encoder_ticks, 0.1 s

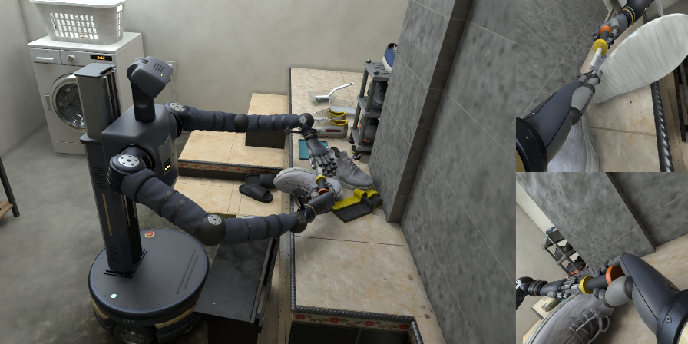R joints 74 23 -89 60 26 25 127, 703 42 768, -7 99 -11, 96 10 25, 11, tips 16 33 124, 25 64 126, 6 54 124, -10 43 56, -22 41 51. L joints 68 40 -49 64 95 -69 -44, 678 244 715, 11 -16 -98, -54 82 -19, 29, tips 56 -104 74, 26 -144 95, 4 -152 103, -18 -145 97, -40 -123 85. Torso joints 400. Base. Camera 588 -1182 1564, -9 85 -53, 99 14 6
2890,2307,1038,2732,2339,2332,3493,11,16,33,124,25,64,126,6,54,124,-10,43,56,-22,41,51,2821,2505,1492,2780,3127,1261,1547,29,56,-104,74,26,-144,95,4,-152,103,-18,-145,97,-40,-123,85,400,0,0,2048

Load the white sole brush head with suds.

2910,2333,1014,2781,2343,2304,3523,0,23,64,109,19,33,111,6,51,122,-11,42,56,-22,41,51,2825,2501,1480,2773,3115,1248,1546,15,56,-104,74,28,-132,108,5,-152,104,-18,-145,97,-40,-122,85,400,0,0,2048
